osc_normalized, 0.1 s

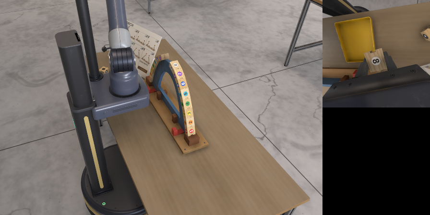R 114 332 147, -11 -13 -99, -23 97 -10, 43. Base. Camera -226 -1152 1170, 29 69 -67, 92 -39 1

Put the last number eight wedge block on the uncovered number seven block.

[0.087, -0.086, 0.120, -0.014, -0.027, -0.151, 0.39, 0.000, 0.000, 0.000]
